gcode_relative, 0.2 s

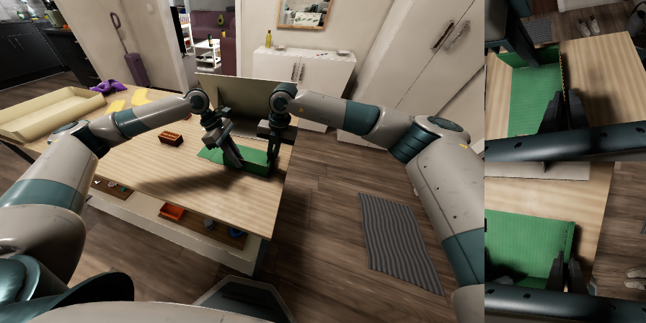R 601 -14 28, 0 1 -100, -18 -98 -1, 8. L 552 107 48, -9 -51 -85, -99 17 0, 17. Base. Camera 135 16 496, 68 13 -72, 19 -98 0

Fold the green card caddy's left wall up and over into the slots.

T1 G91 G1 X0.0 Y0.0 Z0.0 A0.0 B0.0 C0.0 S4.3
T2 G91 G1 X5.3 Y18.8 Z20.7 A1.7 B3.2 C7.0 S22.0
